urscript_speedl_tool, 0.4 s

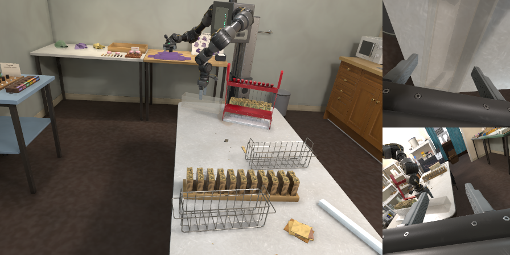R -152 406 2246, 4 5 -100, -97 24 -2, 70. L 130 645 1840, 1 100 0, -30 0 -95, 102. Base. Camera 750, 3 44 90, 100 -7 0

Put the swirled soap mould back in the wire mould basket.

speedl(in_tool([0.000, 0.000, 0.000, 0.00, 0.00, 0.00]), a=5) # right
rq_move(93) # right
speedl(in_tool([-0.001, 0.001, 0.008, 0.00, 0.00, 0.00]), a=5) # left
rq_move(19) # left
set_base([0.000, 0.000, 0.000])
